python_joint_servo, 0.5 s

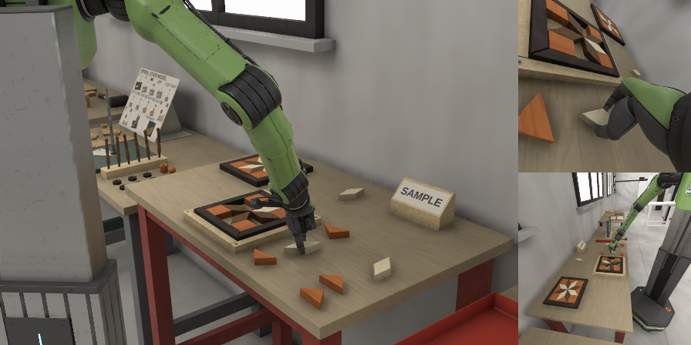R joints -44 47 81 -4 43, 196 -499 22, -1 -17 -99, 100 -5 0, 18, tips 15 23 124, 15 68 125, 7 43 67, -10 40 59. Torso joints 939. Base. Camera -1105 -547 683, 93 11 -34, 10 -99 -4
arm.servo_j([-0.767, 0.823, 1.405, -0.067, 0.746])
arm.gripper.move(0.018)
arm.move_thumb(0.015, 0.023, 0.124)
arm.move_index(0.015, 0.068, 0.125)
arm.move_middle(0.007, 0.043, 0.067)
arm.move_ring(-0.010, 0.040, 0.059)
torso.move(0.939)
base.move(0.000, 0.000, 0.000)

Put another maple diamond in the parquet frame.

arm.servo_j([-0.878, 0.987, 1.616, -0.215, 0.898])
arm.gripper.move(0.004)
arm.move_thumb(0.017, 0.038, 0.120)
arm.move_index(0.017, 0.053, 0.121)
arm.move_middle(0.007, 0.043, 0.064)
arm.move_ring(-0.010, 0.041, 0.057)
